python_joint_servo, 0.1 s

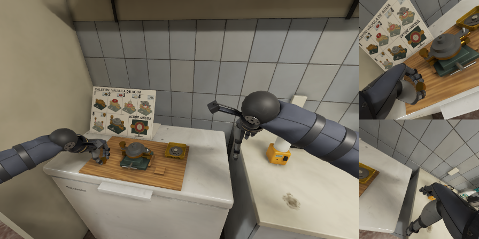R joints 91 17 -74 98 -124 98 -106, 560 5 222, 0 0 -100, 100 0 0, 96, tips 15 -12 123, 21 106 124, 4 106 125, -13 107 122, -28 104 102. L joints 113 107 -117 114 63 -56 33, 411 535 70, -1 0 -100, -95 -31 1, 19, tips 15 -29 125, 24 -63 126, 6 -64 125, -10 -42 56, -22 -42 51. Torso joints 670. Base. Camera 132 37 555, 78 34 -52, 40 -92 0
right.servo_j([1.588, 0.292, -1.294, 1.703, -2.160, 1.703, -1.857])
right.gripper.move(0.096)
right.move_thumb(0.015, -0.012, 0.123)
right.move_index(0.021, 0.106, 0.124)
right.move_middle(0.004, 0.106, 0.125)
right.move_ring(-0.013, 0.107, 0.122)
right.move_little(-0.028, 0.104, 0.102)
left.servo_j([1.973, 1.873, -2.049, 1.997, 1.097, -0.974, 0.573])
left.gripper.move(0.019)
left.move_thumb(0.015, -0.029, 0.125)
left.move_index(0.024, -0.063, 0.126)
left.move_middle(0.006, -0.064, 0.125)
left.move_ring(-0.010, -0.042, 0.056)
left.move_little(-0.022, -0.042, 0.051)
torso.move(0.670)
base.move(0.000, 0.000, 0.000)

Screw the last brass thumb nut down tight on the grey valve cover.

right.servo_j([1.587, 0.293, -1.294, 1.702, -2.160, 1.702, -1.858])
left.servo_j([1.985, 1.771, -2.008, 2.082, 0.961, -1.202, 0.997])
left.gripper.move(0.004)
left.move_thumb(0.017, -0.047, 0.119)
left.move_index(0.022, -0.054, 0.123)
left.move_middle(0.006, -0.056, 0.122)
left.move_ring(-0.011, -0.042, 0.056)
left.move_little(-0.022, -0.041, 0.051)
